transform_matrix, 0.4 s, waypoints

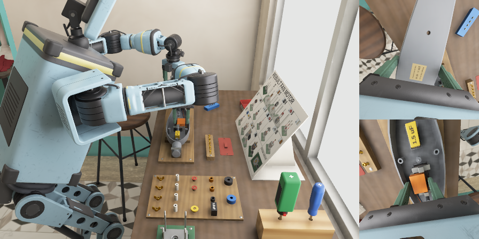R 493 -91 48, -2 -1 -100, -80 60 1, 45. L 597 122 126, 0 0 -100, 22 -98 0, 100. Base. Camera -176 -1043 716, 50 71 -49, 82 -57 0
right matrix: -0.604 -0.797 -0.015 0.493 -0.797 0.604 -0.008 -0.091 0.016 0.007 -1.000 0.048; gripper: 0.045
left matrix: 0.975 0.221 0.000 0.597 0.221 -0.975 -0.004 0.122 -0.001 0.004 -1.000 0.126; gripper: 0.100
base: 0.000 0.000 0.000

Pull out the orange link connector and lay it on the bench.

right matrix: -0.604 -0.797 -0.015 0.493 -0.797 0.604 -0.008 -0.091 0.015 0.007 -1.000 0.051; gripper: 0.024
left matrix: 0.975 0.221 -0.001 0.596 0.221 -0.975 -0.004 0.122 -0.002 0.004 -1.000 0.126; gripper: 0.090
